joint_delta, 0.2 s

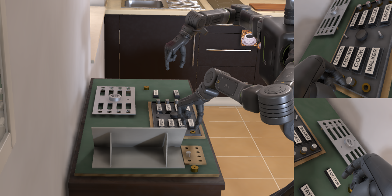R joints 87 83 -82 126 78 -57 21, 408 -297 144, 0 0 -100, 90 43 1, 35, tips 15 12 125, 15 81 126, 6 44 74, -10 40 66, -21 39 59. L joints 81 62 -91 132 55 -55 37, 386 148 70, 3 2 -100, -75 66 0, 23, tips 15 -19 124, 16 -70 126, 7 -43 74, -10 -40 66, -22 -39 59. Torso joints 281. Base. Camera 607 1760 804, -4 -93 -37, -100 3 3

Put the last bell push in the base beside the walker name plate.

R499500499500499501501500t500499500i500500500m500500500r500500500l500500500 L548563474492607560225501t500501500i500497500m500500500r500500500l500500500 B500500500
